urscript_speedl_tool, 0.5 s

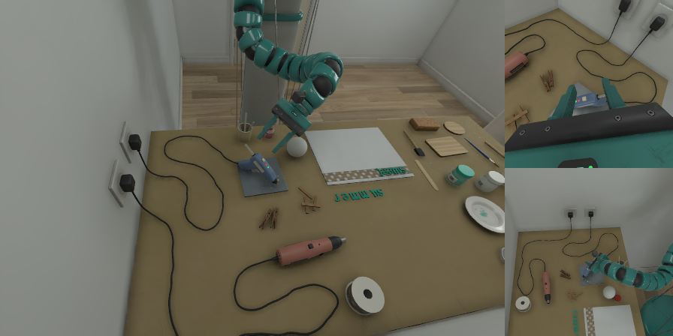R 90 480 495, -62 60 -50, -77 -35 54, 48. Camera 658, 7 77 63, 100 -9 0

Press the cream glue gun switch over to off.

speedl(in_tool([-0.031, -0.014, 0.025, 0.00, 0.00, 0.00]), a=5)
rq_move(143)
